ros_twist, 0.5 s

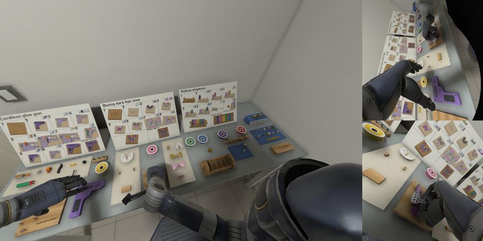R 346 56 23, 7 0 -100, 100 2 7, 2, tips 17 35 106, 18 58 108, 6 45 63, -10 42 56, -22 42 51. L 310 354 179, 27 17 -95, -43 90 4, 96, tips 15 12 123, 21 -106 124, 4 -106 125, -13 -107 122, -28 -104 102. Base. Camera 108 -20 688, 66 -18 -73, -26 -96 0

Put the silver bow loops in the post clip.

right_twist: {linear: {x: 0.000, y: 0.000, z: 0.000}, angular: {x: 0.00, y: 0.00, z: 0.00}}
right_gripper: {position: 0.007}
right_thumb: {thumb_x: 0.000, thumb_y: -0.006, thumb_z: 0.002}
right_index: {index_x: -0.001, index_y: 0.006, index_z: 0.000}
right_middle: {middle_x: 0.000, middle_y: 0.000, middle_z: 0.000}
right_ring: {ring_x: 0.000, ring_y: 0.000, ring_z: 0.000}
right_little: {little_x: 0.000, little_y: 0.000, little_z: 0.000}
left_twist: {linear: {x: 0.000, y: 0.000, z: 0.000}, angular: {x: 0.00, y: 0.00, z: 0.00}}
left_gripper: {position: 0.096}
left_thumb: {thumb_x: 0.000, thumb_y: 0.000, thumb_z: 0.000}
left_index: {index_x: 0.000, index_y: 0.000, index_z: 0.000}
left_middle: {middle_x: 0.000, middle_y: 0.000, middle_z: 0.000}
left_ring: {ring_x: 0.000, ring_y: 0.000, ring_z: 0.000}
left_little: {little_x: 0.000, little_y: 0.000, little_z: 0.000}
cmd_vel: {linear: {x: 0.000, y: 0.000}, angular: {z: 0.000}}
